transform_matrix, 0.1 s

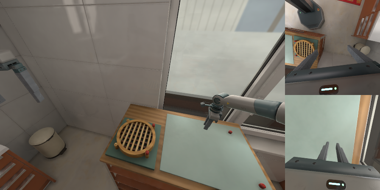R 606 -520 83, 0 0 -100, 87 -50 0, 31. L 474 424 500, 0 0 -100, 0 100 0, 128. Base. Camera 142 -7 739, 80 -6 -59, -7 -100 0
right matrix: 0.495 0.869 0.001 0.606 0.869 -0.495 0.004 -0.520 0.004 -0.001 -1.000 0.083; gripper: 0.031
left matrix: -1.000 0.000 -0.002 0.474 0.000 1.000 0.000 0.424 0.002 0.000 -1.000 0.500; gripper: 0.128
base: 0.000 0.000 0.000

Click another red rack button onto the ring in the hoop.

right matrix: 0.533 0.846 -0.001 0.598 0.846 -0.533 0.000 -0.591 0.000 -0.001 -1.000 0.078
left matrix: -1.000 0.000 -0.001 0.474 0.000 1.000 0.001 0.424 0.001 0.001 -1.000 0.500
